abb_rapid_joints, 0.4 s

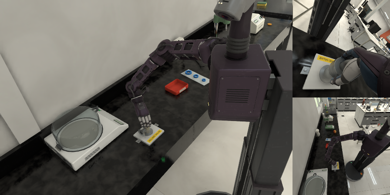R joints 75 40 -122 65 -41 62 55, 432 -214 97, 0 -1 -100, -58 82 -1, 61, tips 13 2 105, 18 76 106, 3 75 106, -10 73 103, -23 75 92. Torso joints 841. Base. Camera 169 693 970, 21 -77 -60, -98 -18 -10
MoveAbsJ [75.0,39.9,-122.5,65.3,-40.6,61.7,55.2], vmax, fine, tool0;
g_MoveTo 61.0;
Set_thumb [12.9,1.8,104.5];
Set_index [17.6,75.5,105.5];
Set_middle [3.1,75.4,105.6];
Set_ring [-10.4,73.1,102.6];
Set_little [-22.9,75.3,91.5];
Set_torso [840.7];
Set_base [0.0,0.0,0.0];

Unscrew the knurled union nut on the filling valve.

MoveAbsJ [78.0,53.7,-128.2,88.1,-35.9,20.0,93.7], vmax, fine, tool0;
g_MoveTo 60.0;
Set_thumb [12.9,2.4,104.5];
Set_index [17.3,75.3,105.5];
Set_middle [3.2,76.6,105.6];
Set_ring [-10.4,75.3,102.4];
Set_little [-22.9,77.3,90.5];
Set_base [-0.1,0.1,0.0];
